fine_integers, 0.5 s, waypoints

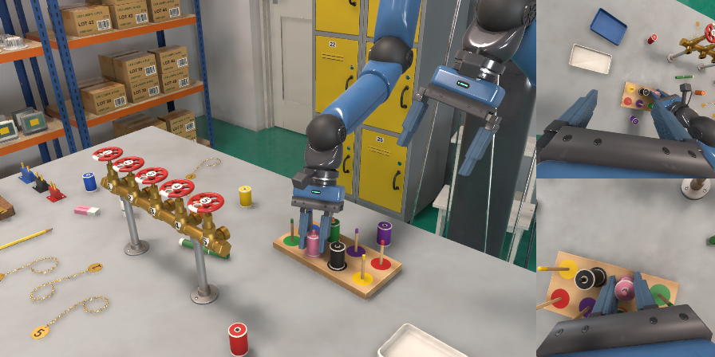R 560 -209 41, 40 8 -91, 21 -98 0, 29. L 559 3 288, 35 -24 -90, -17 -97 19, 94. Base. Camera 1250 163 606, -73 -50 -47, -55 84 -4
55978,-20903,4128,-30152,-3157,-6384,2924,55890,259,28792,28642,-1948,5570,9400,0,0,0

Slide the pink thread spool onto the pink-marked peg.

55978,-20903,4128,-30165,-3152,-6422,4021,55920,332,28748,28641,-1948,5570,9400,25,-21,0
